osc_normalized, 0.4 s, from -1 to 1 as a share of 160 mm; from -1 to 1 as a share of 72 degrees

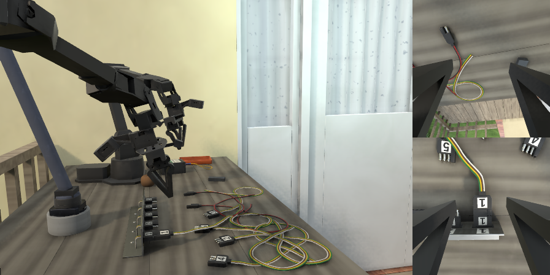R 256 -125 129, 25 4 -97, 15 -99 -1, 47. L 278 299 155, 24 -3 -97, 15 99 0, 53. Camera 310 -795 332, 5 99 -14, 100 -5 -2

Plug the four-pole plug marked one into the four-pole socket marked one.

[0.000, -0.001, 0.024, 0.000, 0.000, 0.000, -0.43, 0.002, -0.004, -0.003, 0.001, 0.000, -0.007, -0.48]
